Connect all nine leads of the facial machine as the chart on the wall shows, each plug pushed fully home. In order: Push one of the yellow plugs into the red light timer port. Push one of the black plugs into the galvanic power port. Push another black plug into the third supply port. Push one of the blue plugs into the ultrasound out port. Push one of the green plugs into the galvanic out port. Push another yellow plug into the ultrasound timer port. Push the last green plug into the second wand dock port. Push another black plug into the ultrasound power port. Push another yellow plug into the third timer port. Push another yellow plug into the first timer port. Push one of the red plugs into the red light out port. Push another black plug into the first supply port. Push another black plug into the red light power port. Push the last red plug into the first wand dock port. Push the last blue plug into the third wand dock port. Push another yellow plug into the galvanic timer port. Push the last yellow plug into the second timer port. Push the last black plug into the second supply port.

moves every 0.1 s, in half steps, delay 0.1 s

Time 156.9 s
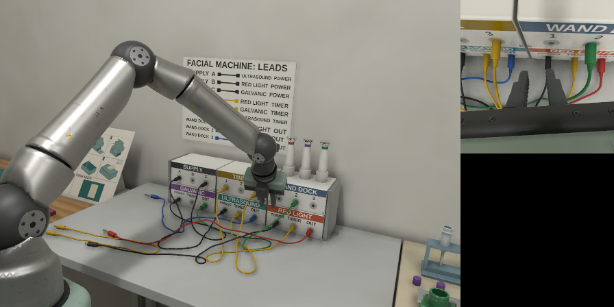C514 R529597516515585551596500472023e446502463

R418432490496468500500
R402454490495470502500e446452467
R393474491495470502500e446458467
R388490489496468500500e451462461
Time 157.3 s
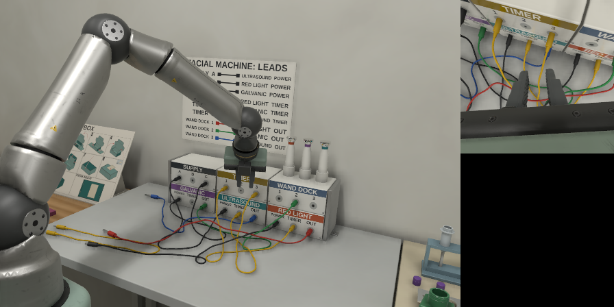C514 R511587514504586551600500493023e437493456

R387498486496468500500e457466458
R386500488496468500500e458468459
R388502489496470500500
R387502486496470500500
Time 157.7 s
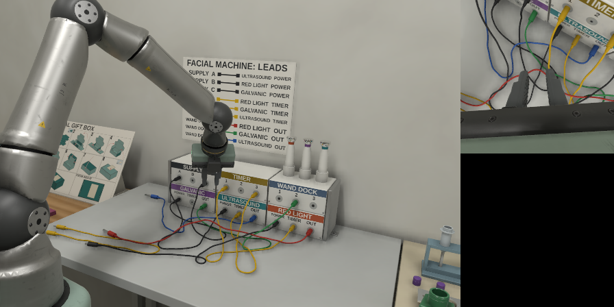C514 R483586510491588547598500519023e425483445

R387500486494468500500
R389500487494468500500
R389502487496470500500
R389504485496470498500
